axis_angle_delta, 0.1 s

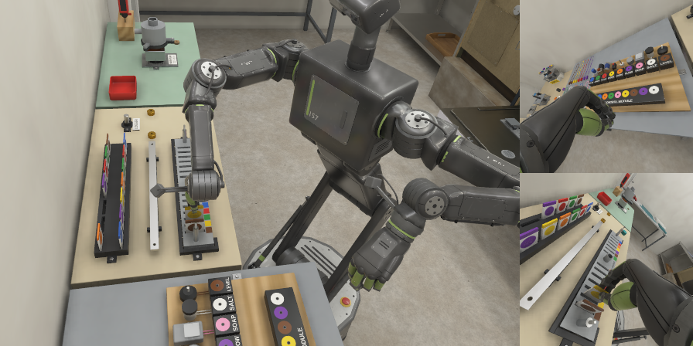R 478 -94 96, -3 -4 -100, -50 -87 5, 0, tips 15 40 124, 24 54 126, 6 54 125, -10 43 56, -22 42 51. L 382 364 206, 1 0 -100, -100 0 -1, 0, tips 15 -42 124, 24 -50 125, 6 -50 125, -10 -42 60, -22 -40 55. Base. Camera 920 558 947, -53 -51 -67, -75 66 9

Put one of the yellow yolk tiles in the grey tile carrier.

right position: 0.2 0.0 -1.0; rotation: -0.94 -0.12 -0.33 0.3; thumb: 0.0 0.5 -0.1; index: 0.0 -0.3 -0.1; middle: 0.0 -0.3 -0.1; ring: 0.0 0.0 0.0; little: 0.0 0.0 0.1
left position: 0.0 0.0 0.0; thumb: 0.0 -0.2 -0.1; index: -0.1 0.1 0.0; middle: 0.0 0.1 -0.1; ring: 0.0 0.0 0.0; little: 0.0 0.0 0.0
base: 0.0 0.0 0.0
